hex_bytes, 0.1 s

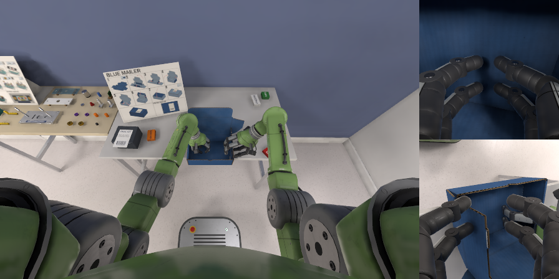R 103 653 346, -52 85 -8, -85 -52 2, 40, tips 18 -28 146, 18 28 146, -18 28 147, -18 -28 146. L -38 775 423, 24 97 1, -97 24 -2, 12, tips 19 12 146, 18 -15 147, -18 -15 147, -18 14 146. Base. Head 0 58. Camera 795, 0 85 53, 100 0 0

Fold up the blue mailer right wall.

7FA86888F86E8027FDAF1800800800800800800800800800800800800800800800800800800CBD800800800800800800800800800800800800800800800800800
